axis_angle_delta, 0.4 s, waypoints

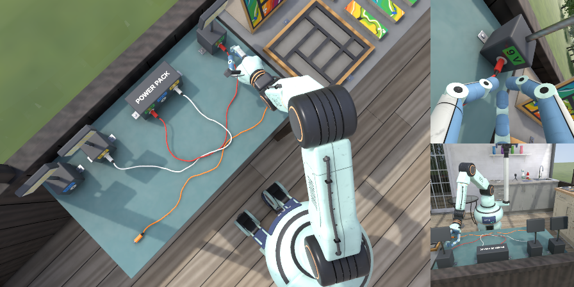R 575 -259 892, 83 -18 -53, 7 -91 42, 12, tips 0 -14 146, 12 7 146, -12 7 147. Base. Camera 292 104 1914, 10 -10 -99, -69 -73 0

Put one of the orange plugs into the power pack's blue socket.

position: -6.4 0.5 1.1; rotation: 0.17 0.44 -0.88 26.6; gripper: 1.2; thumb: 0.0 0.0 0.0; index: 0.0 0.0 0.0; middle: 0.0 0.0 0.0
base: 0.0 0.0 0.0
